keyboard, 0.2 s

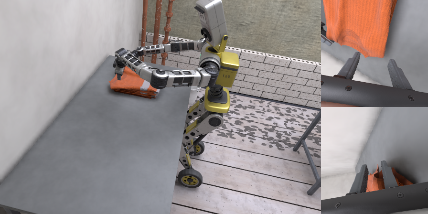R -229 910 1571, -71 37 -60, 9 89 44, 29. L -176 797 1270, -9 89 44, -18 42 -89, 60. Base. Camera 1778, 6 63 77, 99 -10 0

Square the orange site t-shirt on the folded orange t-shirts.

R> d1 r4 w23 i1 e1
